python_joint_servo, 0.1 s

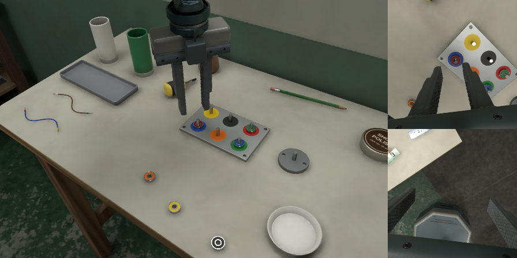R joints 97 7 -82 62 -88 101 -124, 711 3 1017, 0 0 -100, 0 -100 0, 128. L joints 107 75 -116 79 96 -81 95, 547 664 874, -1 0 -100, 100 4 -1, 36. Torso joints 644. Camera 453 177 1293, 13 70 -70, 97 -23 -5
right.servo_j([1.687, 0.114, -1.428, 1.087, -1.542, 1.760, -2.157])
right.gripper.move(0.128)
left.servo_j([1.862, 1.303, -2.030, 1.376, 1.681, -1.413, 1.653])
left.gripper.move(0.036)
torso.move(0.644)

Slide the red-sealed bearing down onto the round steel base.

left.servo_j([1.879, 1.301, -2.073, 1.378, 1.690, -1.380, 1.705])
